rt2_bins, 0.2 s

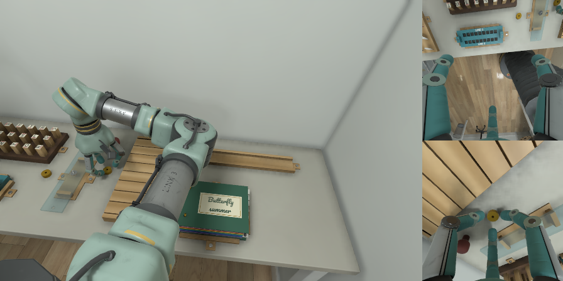R 518 -192 33, 0 0 -100, 5 100 0, 35, tips 0 -25 147, 22 12 146, -22 13 146. L 484 166 328, 0 0 -100, 0 -100 0, 142, tips 0 82 147, 71 -41 147, -71 -41 147. Base. Camera 13 -316 595, 65 -26 -71, -32 -94 5

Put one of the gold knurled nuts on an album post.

0 128 128 122 128 128 128 192 128 128 128 128 128 128 128 128 128 128 128 128 128 128 128 0 128 128 128 128 128 128 128 128 128 128 128 128
